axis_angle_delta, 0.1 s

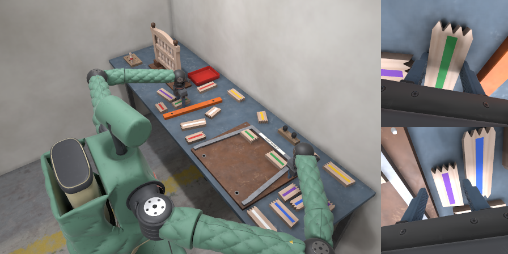R 781 -242 820, 0 0 -100, 5 -100 0, 63. L 625 683 758, 0 0 -100, 9 -100 -1, 54. Camera -50 -843 2068, 32 66 -68, 88 -48 -6

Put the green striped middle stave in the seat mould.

right position: 0.0 0.0 0.0
left position: 0.0 0.0 0.1; gripper: 4.0
